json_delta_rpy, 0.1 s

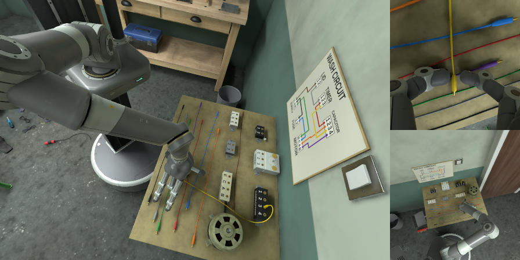R 562 -22 7, 19 -7 -98, 18 -98 10, 14, tips 0 -20 158, 30 124 157, 0 18 160, -30 125 157. Base. Camera 706 -200 760, -31 45 -84, 71 70 11

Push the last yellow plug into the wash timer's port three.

{"arm": {"grip": 0.04, "thumb": {"thumb_x": 0.0, "thumb_y": 1.0, "thumb_z": 0.0}}}
